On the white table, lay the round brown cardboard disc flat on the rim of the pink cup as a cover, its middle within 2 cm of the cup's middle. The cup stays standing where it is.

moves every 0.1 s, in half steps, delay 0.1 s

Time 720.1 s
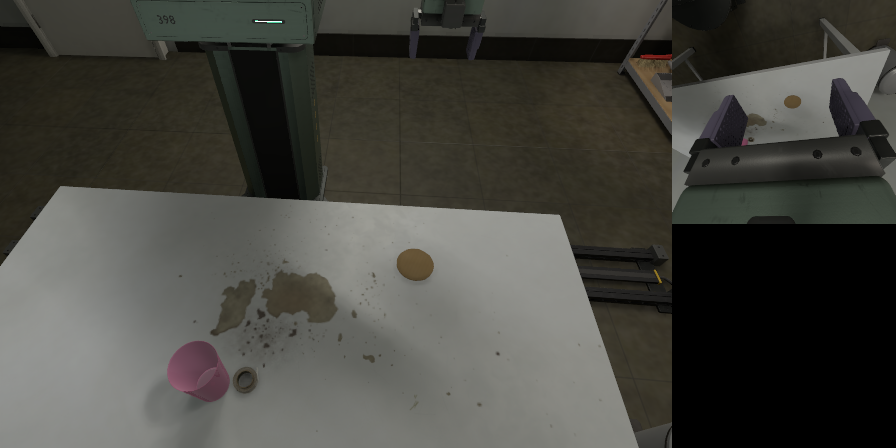C552 R548589419500600500599500489094e525540428

hold
R505500493500506496500
R514500481499514488500
R525498462500526478500
R533494443499540468500
R533488425500554460500
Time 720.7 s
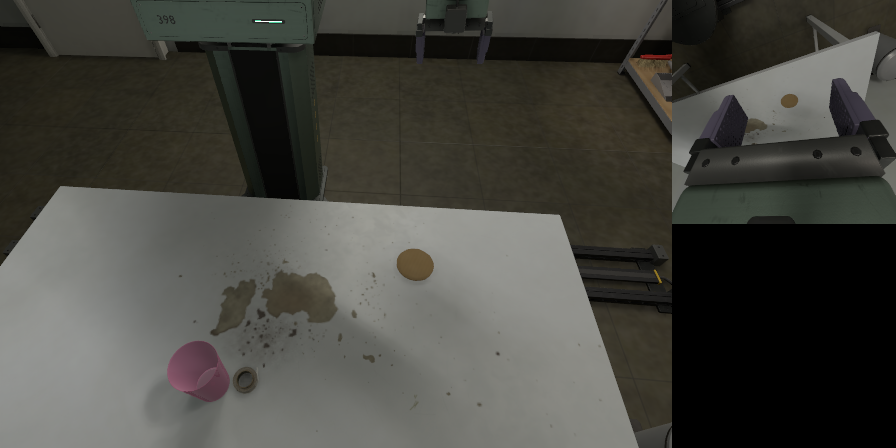C552 R552589412512599499596488474094e524540425

R530482411504564455500
R523476402508568453500
R517470396510568453500
R509466393512568453500
R498462390514568453500
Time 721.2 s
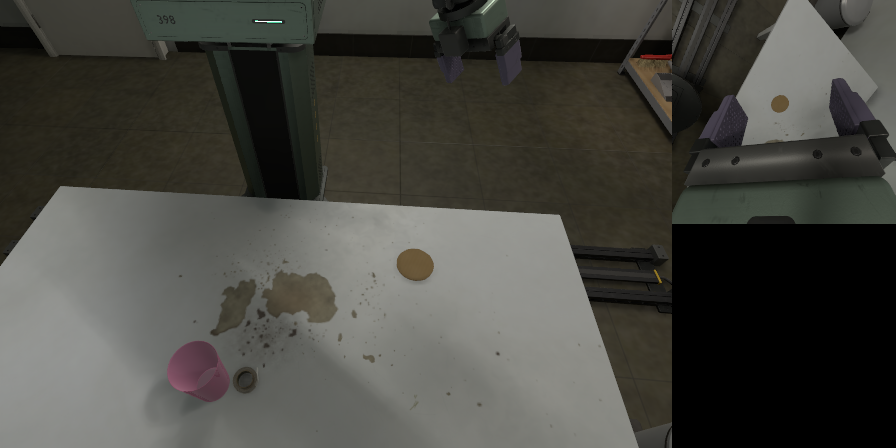C552 R559582387548587486552460425094e516540409

R481464395518566456500
R465472405525564462500
R456480414531560467500
R449488424534554473500
R448492436534548477500
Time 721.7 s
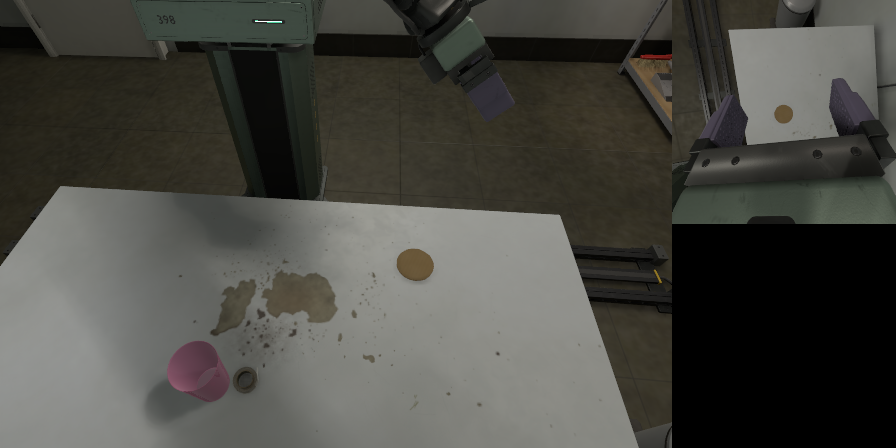C552 R553576362563573472491471405094e505540394

R453494448530542479500
R464494461521532484500
R476496474513520491500
R487498487508510495500
R496500496
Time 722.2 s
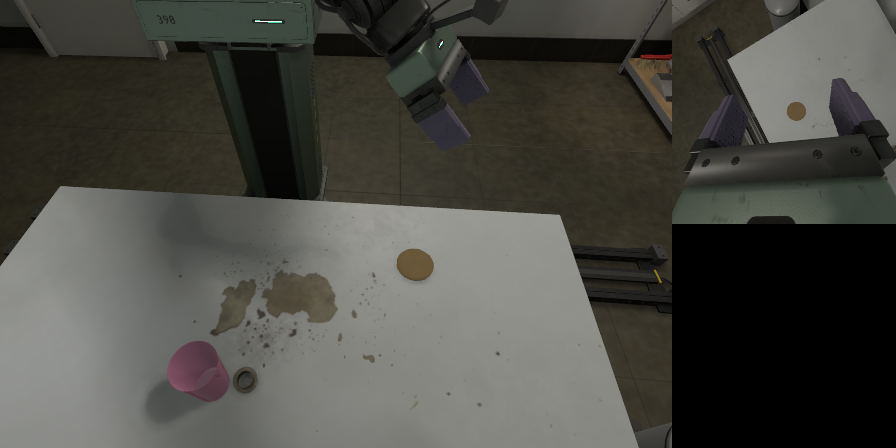C552 R541574349564569467455499411094e495540386

R500500500500502500500
R500500500
hold
R500502500
R500508500
R500516500e500516500
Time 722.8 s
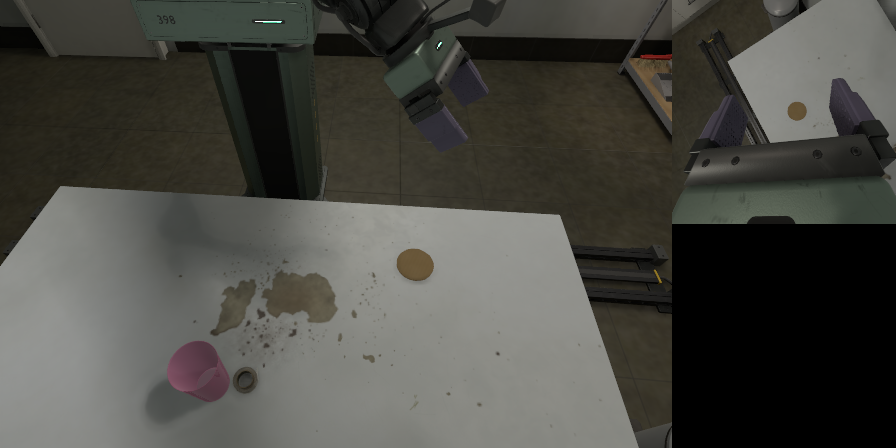C552 R541574349564569467454500411094e495540385

R500524500e500524500
R500530500e500530500
R500538500e500536498
R500544500e502542498
R500550500e502544498
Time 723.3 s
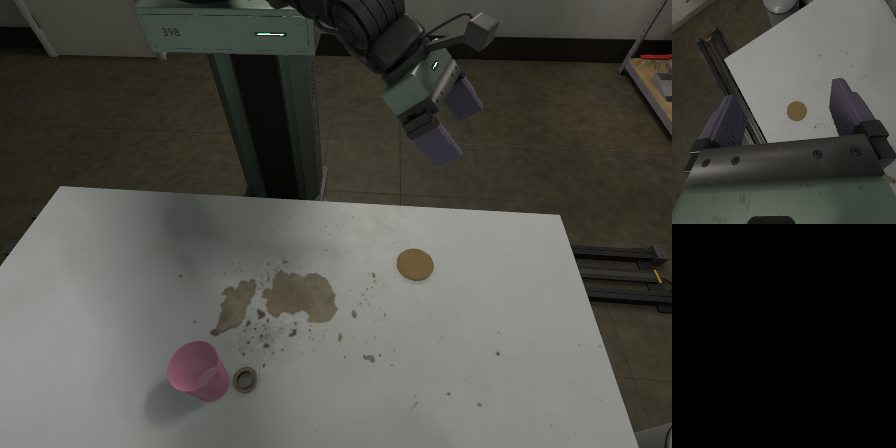C552 R541581349564569467454500411094e495547385

R500556500e506544495
R500554500e504542498
R500552500e502542498
R500552500e502542498
R500550500e502542498
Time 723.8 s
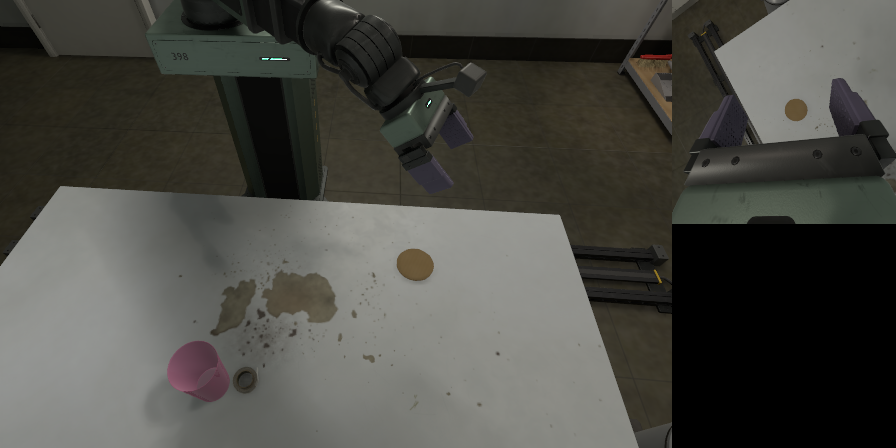C552 R541593349563570467454500411094e495560385

R500550500e500542500
R500554500e502542498
R500554500e502542498
R500552500e502544498
R500548500e500542500
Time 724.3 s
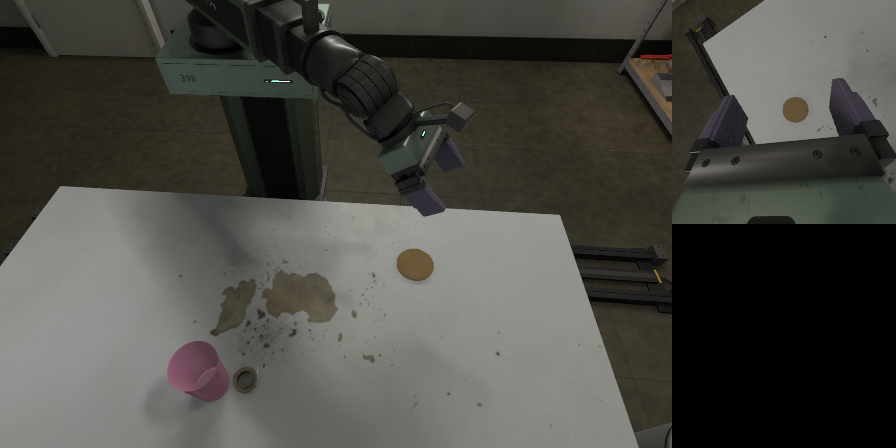C552 R541607349563571467454500411094e495572385

R500550500e500542500
R500550500e502542498
R500552500e502544498
R500552500e502542498
R500550500e502542498
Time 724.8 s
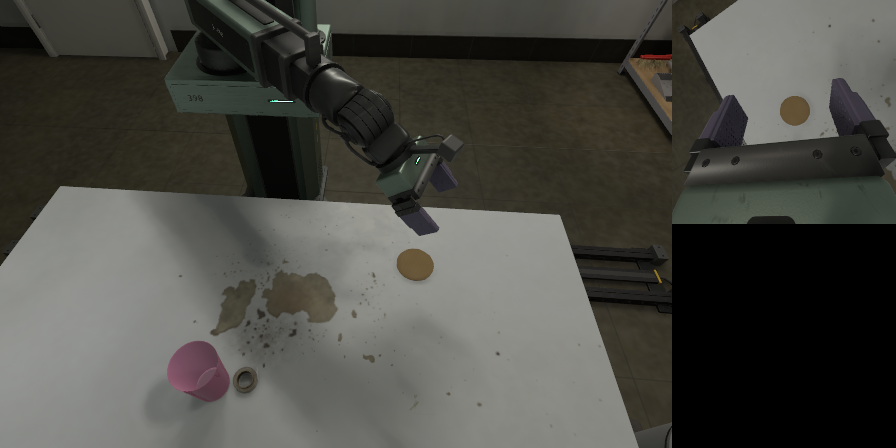C552 R541619349563570467454500411094e495585385

R500550500e500542498
R500554500e502544498
R500552500e502544498
R500552500e500544498
R500552500e500542498
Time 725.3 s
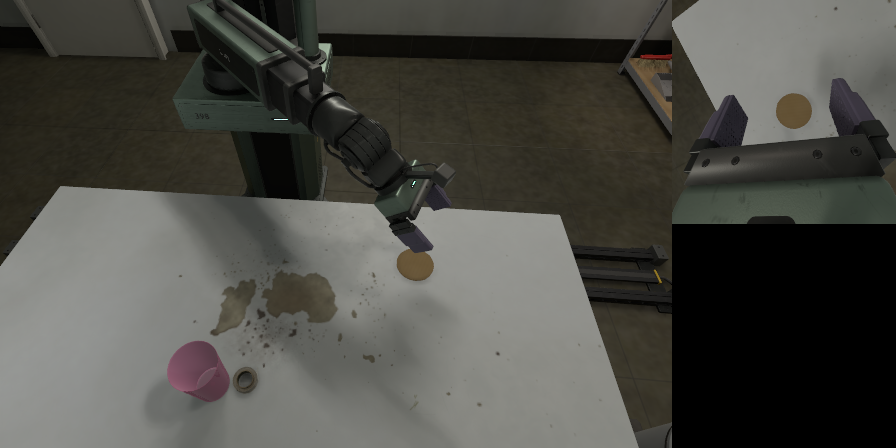C552 R541632349563570467454500411094e495597385

R500552500e500542498
R500552500e500542500
R500550500e500542500
R500550500e500542500
R500550500e500544500
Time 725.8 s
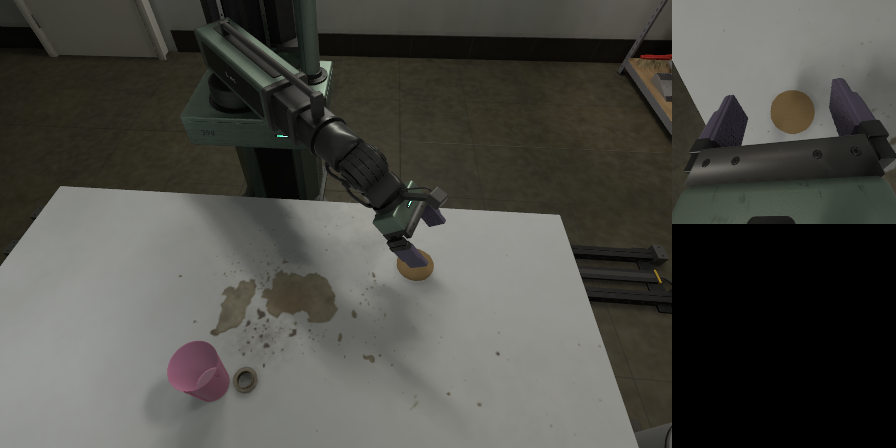C552 R541644349563570467454500411094e495610385

R500546500e500544500
R500540500e496542502
R500530500e498534500
R500520500e500520500
R500510500e500510500
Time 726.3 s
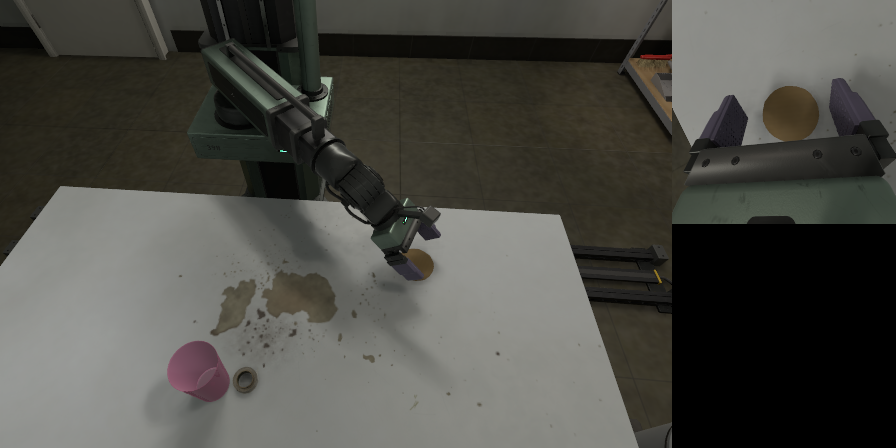C552 R541655349564569467454500411094e495622385

hold
hold
R498506500503500506500
R498514498505500510495
R498516498507500513500
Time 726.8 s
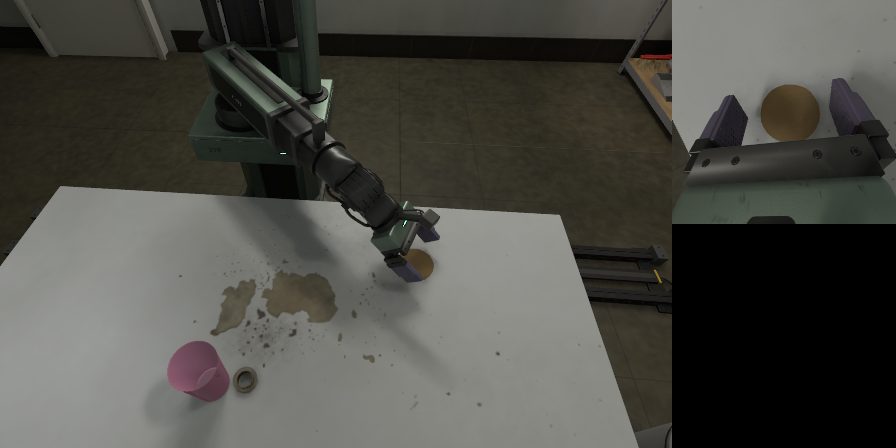C552 R541657349564569467454500411094e495623385

R500516500507500513500
R500512500505500510500
R500508500503500506495
R500504500502500502495
R500502500500500502495
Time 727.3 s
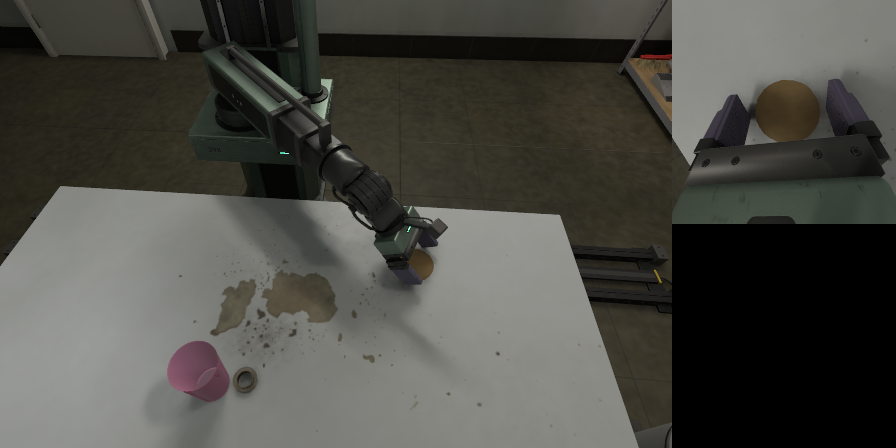C552 R540660349556578471454500411087e498623383

R500502500500500500495
R500502500500500500495
R500502500500500500495
R500500500500500500495
hold
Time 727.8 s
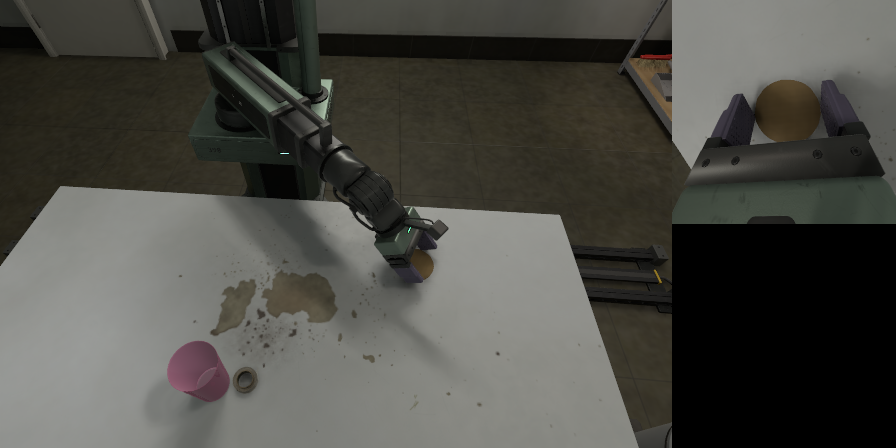C552 R541661349556578471454500411076e498623383

R500500500500500500495
hold
hold
R500496500
R500486500e502484500
R500470500e500470500
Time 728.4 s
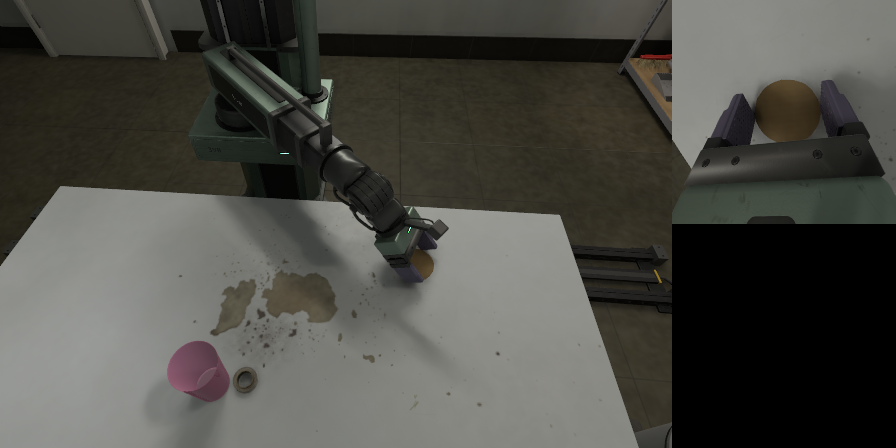C552 R541661349556578471454500411075e498623383

R500456500e498460500
R500446500e496456502
R500444500e496456502
R500448500e498458500
R500448500502500504500e500458500
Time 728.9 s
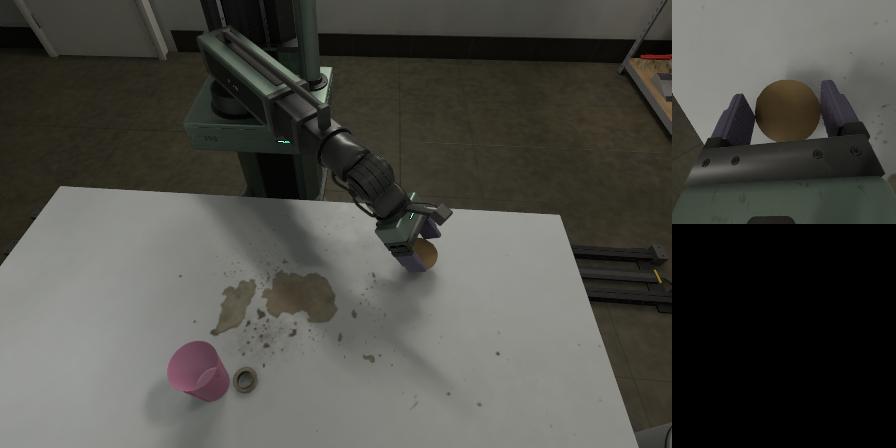C552 R540649349557577471454500411075e498612383

R500448500e500458500
R500450500e500458500
R500454500e502458498
R500466500e504460498
R500482500e504478498
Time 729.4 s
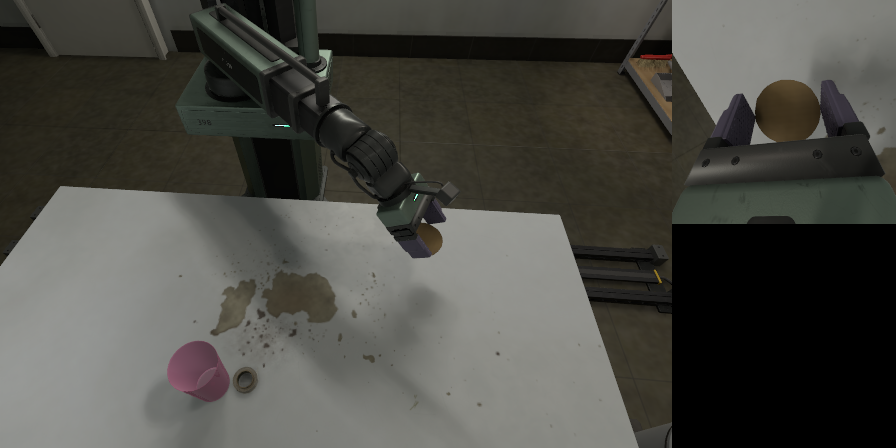C552 R540638349556577471454500411075e498599383

hold
hold
hold
hold
R492488495495502490500
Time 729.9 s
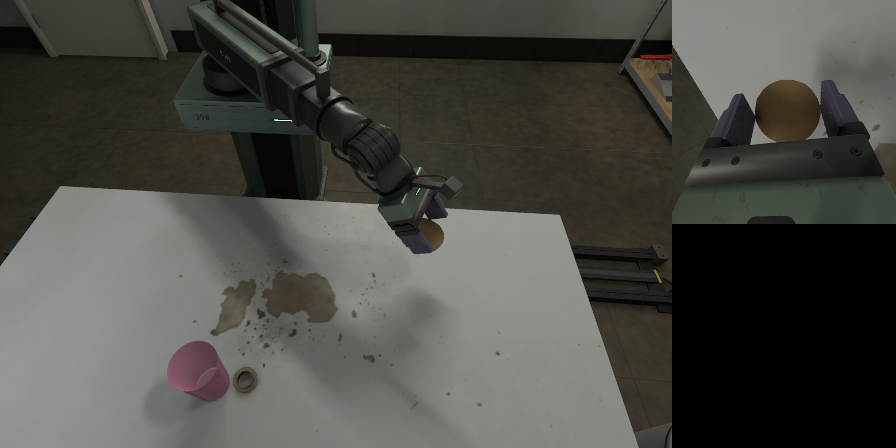C552 R540635349555578471454500411075e498597383

R481476490490504481500
R466472483488506479500
R454476474488510483500
R441486465493512491500
R432494458498514496500
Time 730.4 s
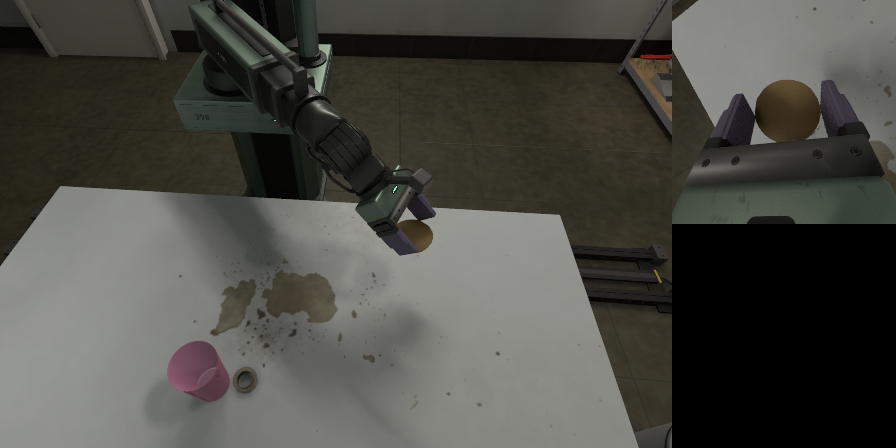C552 R532629344564567462449500414075e489597384

R423498451500516500500
R417500449500518500500
R415502447500518500500
R415502447500520502500
R413502445500520502500
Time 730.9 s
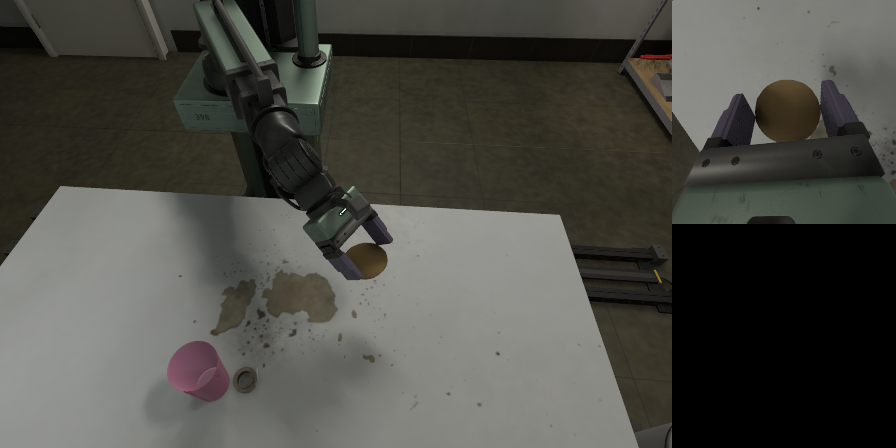C552 R510629330558566452436500423075e473597378

R413500445500518502500
R413500445500518502500
R415500445500520500500
R415500445500520500500
R413502447500518502500
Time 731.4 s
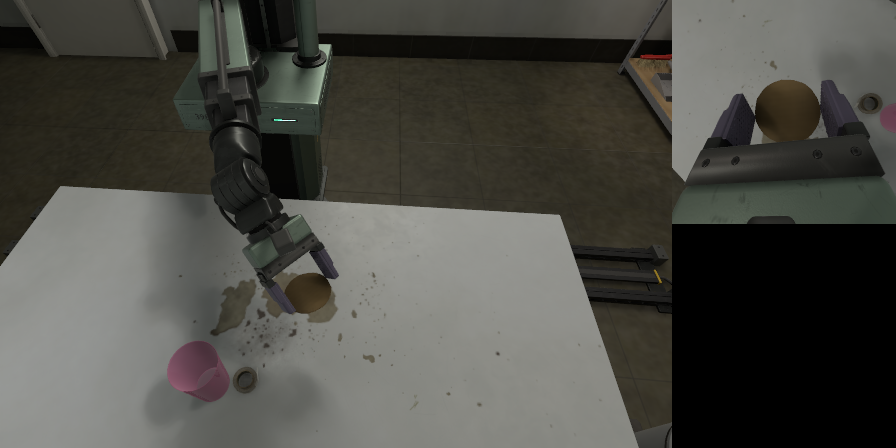C552 R486629316549566443424501435075e458597369

R413500447500518502500
R413500445500520502500
R415500447500520502500
R419500449500518500500
R426500454500516500500
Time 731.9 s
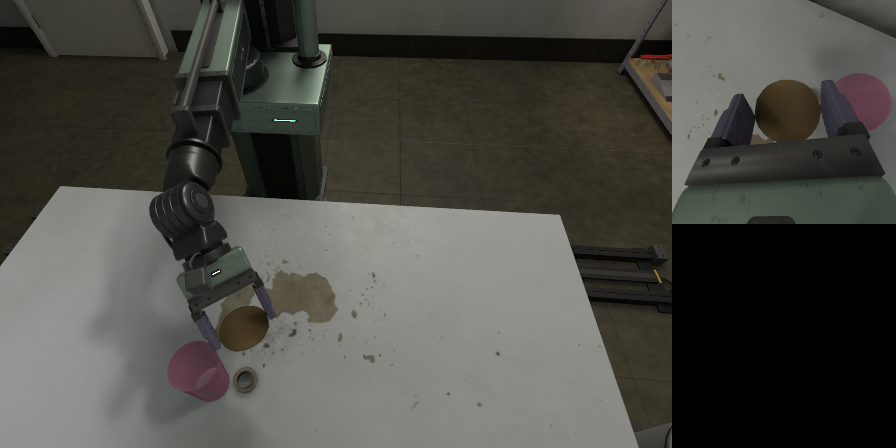C552 R462629301538566435414500449075e443597359

R434500460500514502500
R445500465500512502500
R455502472500510502500
R470506481504506502500
R481510488508504503500
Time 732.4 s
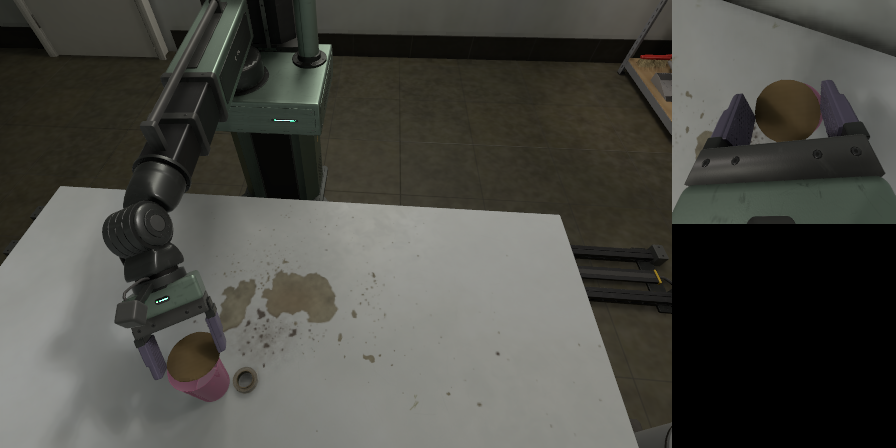C552 R446629292530567432409500459075e433597351

R491514493510502505500
R498516498513502507500
R502518498515500507500
R502516498512500505500
R500512498510500503500
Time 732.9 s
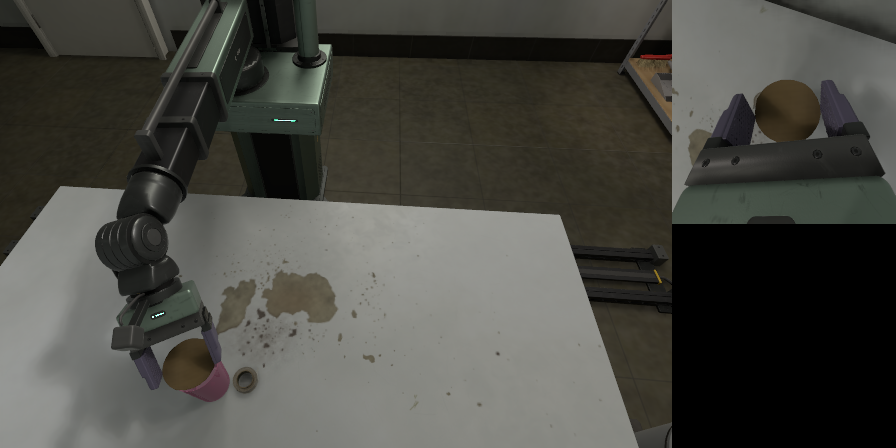C552 R445633290526575439408500461075e433597345

R500508500508500503500
hold
hold
R500500500
hold
R500500500500500500519
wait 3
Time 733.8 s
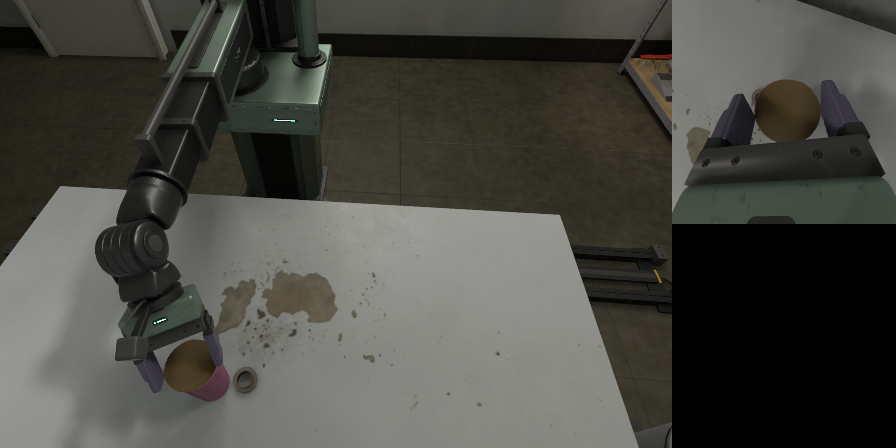C552 R445635290525578443408500461075e433597343

hold
hold
R500498500
R498492504494500497500
R497484510488500495500
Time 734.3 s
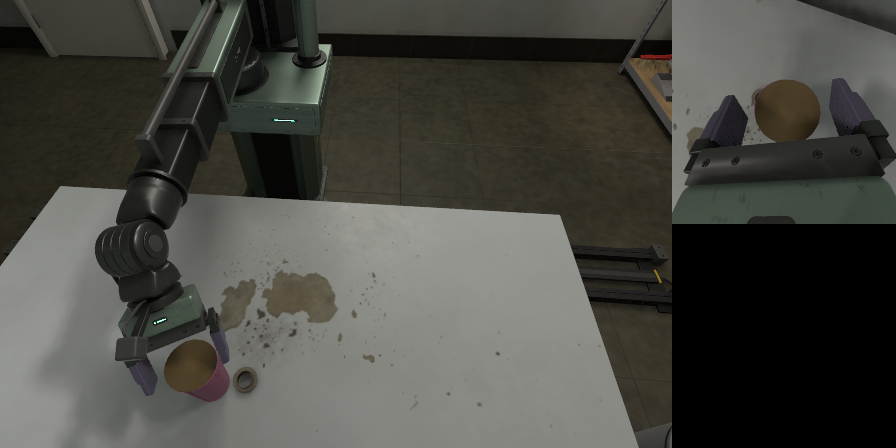C552 R445635290525578443408500461094e433597343

R490482525483500493500
R482480542483500493500
R475484558488500495500
R472486567492500497500
R470490567496500496500
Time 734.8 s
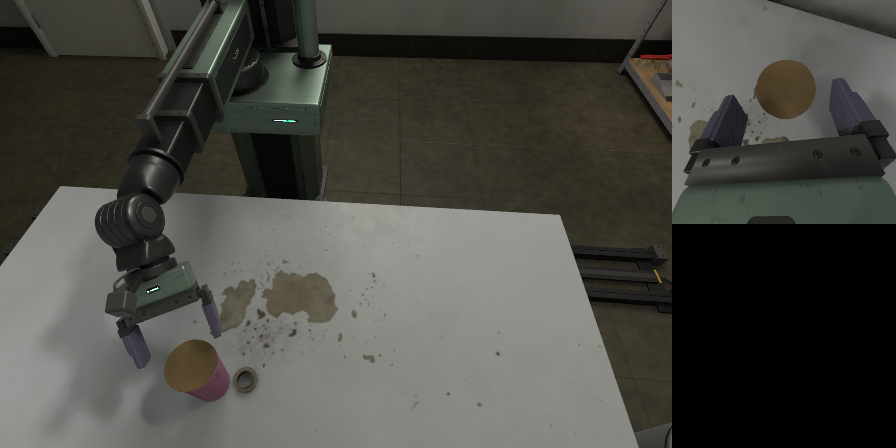C552 R442631297528569433408500461094e429597357

R473496563498500498500
R482500544
R488500525
R495500510500500500500
hold
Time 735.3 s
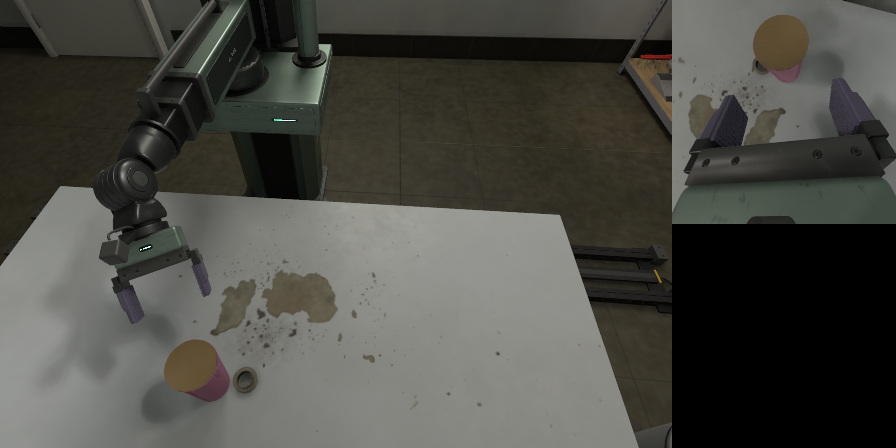C552 R435629313529566431408500461094e424597372

R500500500
hold
hold
hold
hold
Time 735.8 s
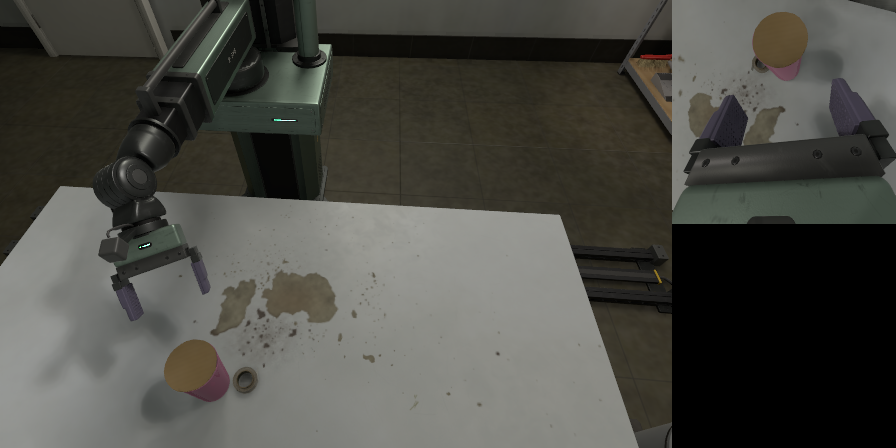C552 R435629314530566431408500461094e424597372

hold
hold
hold
hold
hold
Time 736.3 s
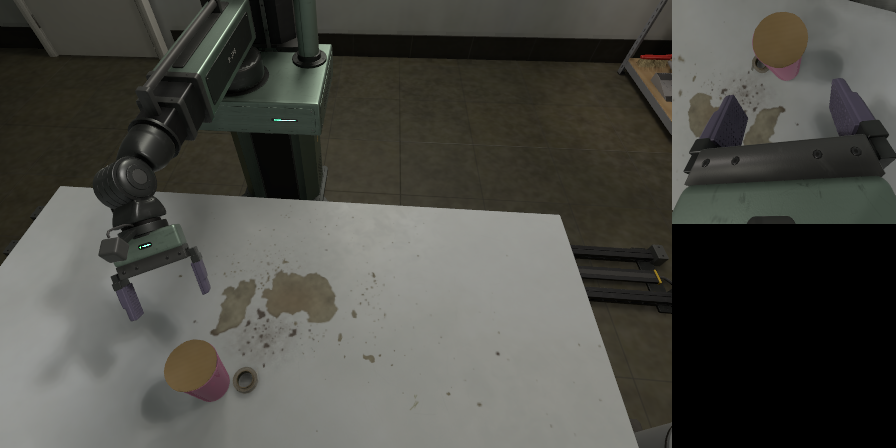C552 R435629314530566431408500461094e424597372

done
